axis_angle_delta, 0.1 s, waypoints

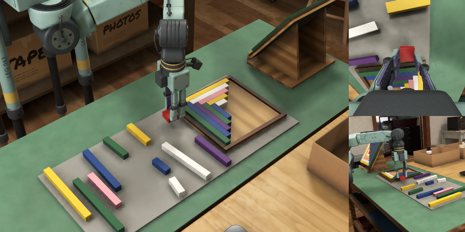R 610 121 864, -1 0 -100, -98 18 1, 35. Base. Camera 1419 -580 1769, -57 50 -66, 66 75 0

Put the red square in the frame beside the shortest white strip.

position: 4.1 8.5 1.6; rotation: 0.11 0.66 0.74 5.5; gripper: 2.9
base: 0.0 0.0 0.0
